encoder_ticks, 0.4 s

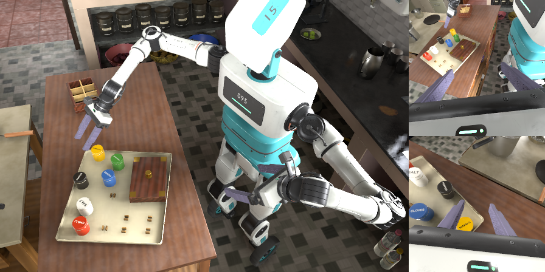R joints 91 69 -104 96 -119 42 42, 618 -410 110, 66 -1 -75, -1 -100 0, 67. L joints 42 79 -11 115 -45 90 -45, 340 234 337, 3 -76 -65, -100 -3 0, 128. Torso joints 394. Base. Camera 819 601 1164, -44 -52 -74, -79 62 3
3082,2833,861,3142,699,2528,2530,67,2527,2948,1921,3352,1539,3067,1534,128,394,0,0,2048

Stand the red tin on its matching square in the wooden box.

3063,2674,881,3094,642,2562,2633,67,2527,2948,1921,3351,1539,3067,1533,128,394,0,0,2048
